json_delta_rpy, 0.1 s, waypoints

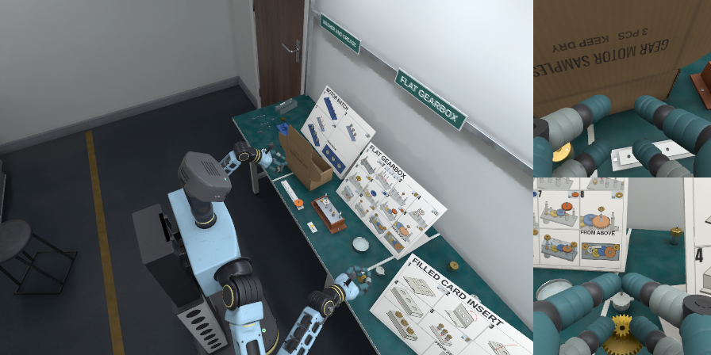R 492 -292 159, 94 16 -31, 17 -99 -1, 0, tips 19 -8 130, 19 7 131, -19 13 131, -19 -14 131. L 477 328 156, 79 -15 -59, -18 -98 0, 16, tips 19 16 131, 19 -16 131, -19 -16 131, -19 16 131. Base. Camera 27 -583 1259, 24 60 -76, 91 -42 -4

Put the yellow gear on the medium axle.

{"right": {"position": {"x": 5.3, "y": 1.9, "z": -2.0}, "thumb": {"thumb_x": 0.0, "thumb_y": 0.2, "thumb_z": -0.1}, "index": {"index_x": 0.0, "index_y": -1.0, "index_z": 0.7}, "middle": {"middle_x": 0.0, "middle_y": -2.8, "middle_z": -0.9}, "ring": {"ring_x": 0.0, "ring_y": 2.1, "ring_z": -0.6}}, "left": {"position": {"x": 5.3, "y": 1.9, "z": -2.0}, "rotation": {"roll": 0.1, "pitch": 0.1, "yaw": 0.0}, "index": {"index_x": 0.0, "index_y": 0.6, "index_z": -0.2}, "middle": {"middle_x": 0.0, "middle_y": 0.0, "middle_z": 0.4}, "ring": {"ring_x": 0.0, "ring_y": -0.3, "ring_z": -0.2}}, "base": {"forward": 42.2, "left": 29.0, "turn_left": 0.0}}
